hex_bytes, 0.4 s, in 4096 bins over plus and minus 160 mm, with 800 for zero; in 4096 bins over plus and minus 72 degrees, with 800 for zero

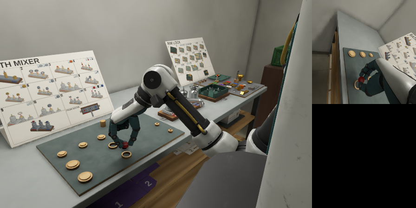R -86 364 550, 0 100 1, -100 0 -10, 13, tips 15 31 124, 24 59 125, 6 59 125, -10 40 60, -21 40 55. Base. Camera 434, 1 39 92, 100 -2 0

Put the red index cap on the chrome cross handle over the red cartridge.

4345B16DC7F6808823FF980080080080080080080080080080280D7DA7F87FE7E4800800800
